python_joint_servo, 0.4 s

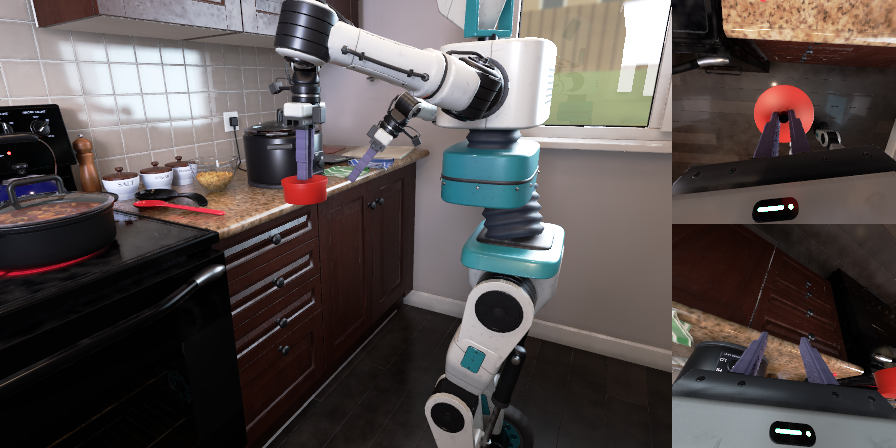R joints 71 41 -80 133 41 -85 71, 453 -81 971, 59 19 -79, -31 95 0, 59. L joints 117 50 -109 113 103 -84 -111, 429 220 1033, 7 1 -100, 15 -99 0, 16. Torso joints 393. Base. Camera -139 1048 1226, 48 -82 -31, -87 -50 -3
right.servo_j([1.235, 0.714, -1.402, 2.328, 0.717, -1.488, 1.244])
right.gripper.move(0.059)
left.servo_j([2.039, 0.871, -1.897, 1.974, 1.793, -1.471, -1.943])
left.gripper.move(0.016)
torso.move(0.393)
base.move(0.000, 0.000, 0.000)

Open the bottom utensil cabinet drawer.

right.servo_j([1.243, 0.713, -1.396, 2.331, 0.728, -1.493, 1.243])
left.servo_j([2.045, 0.870, -1.893, 1.971, 1.800, -1.477, -1.945])
left.gripper.move(0.000)
torso.move(0.358)
